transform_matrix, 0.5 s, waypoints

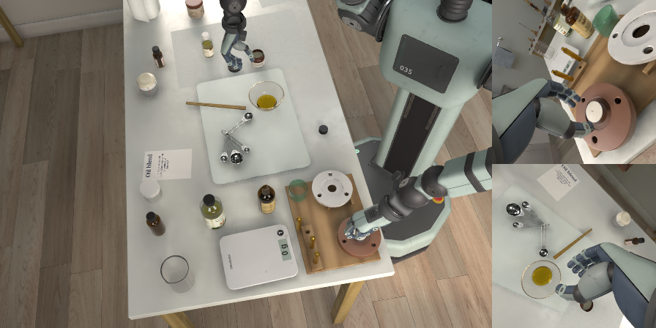R 299 -438 211, -28 49 -83, 50 -66 -56, 32, tips 13 17 104, 18 61 106, 3 61 105, -10 62 102. L 482 84 68, 8 8 -99, -73 68 0, 38, tips 13 -14 105, 20 -64 106, 5 -64 105, -8 -34 54. Base. Camera 977 201 1196, -36 -37 -86, -63 78 -7
right matrix: 0.819 0.503 -0.277 0.299 0.571 -0.661 0.486 -0.438 0.061 -0.557 -0.829 0.211; gripper: 0.032; thumb: 0.013 0.017 0.104; index: 0.018 0.061 0.106; middle: 0.003 0.061 0.105; ring: -0.010 0.062 0.102
left matrix: -0.680 -0.729 0.076 0.482 -0.725 0.684 0.079 0.084 -0.110 -0.002 -0.994 0.068; gripper: 0.038; thumb: 0.013 -0.014 0.105; index: 0.020 -0.064 0.106; middle: 0.005 -0.064 0.105; ring: -0.008 -0.034 0.054
base: 0.000 0.000 0.000

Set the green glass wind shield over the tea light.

right matrix: 0.819 0.503 -0.278 0.299 0.571 -0.661 0.486 -0.438 0.061 -0.557 -0.828 0.211; thumb: 0.013 0.016 0.104
left matrix: -0.748 -0.659 0.074 0.481 -0.656 0.752 0.065 0.063 -0.098 0.000 -0.995 0.069; gripper: 0.053; thumb: 0.013 -0.005 0.105; index: 0.020 -0.073 0.106; middle: 0.005 -0.073 0.105; ring: -0.008 -0.034 0.055
